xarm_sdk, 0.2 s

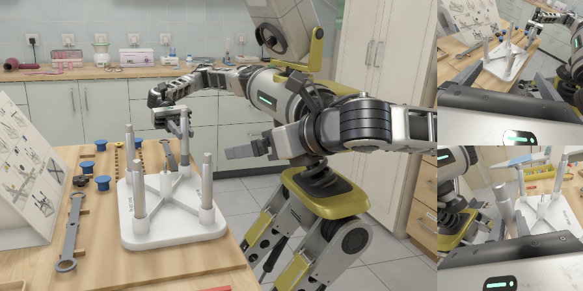R 300 -115 168, -22 94 -26, 97 22 0, 23. L 257 286 276, 37 -83 -41, -91 -41 0, 110. Base. Camera 507 854 507, -28 -89 -35, -96 30 2
right.set_servo_cartesian([300.5, -114.6, 167.8, -180.0, -74.7, 102.9])
right.set_gripper_position(181)
left.set_servo_cartesian([256.9, 286.5, 276.4, 179.7, -66.0, -65.7])
left.set_gripper_position(850)
base.move(0.0, 0.0, 0.0)

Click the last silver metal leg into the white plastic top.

right.set_servo_cartesian([300.5, -114.6, 147.8, -179.7, -74.7, 102.7])
right.set_gripper_position(0)
base.move(0.0, 0.1, 0.0)
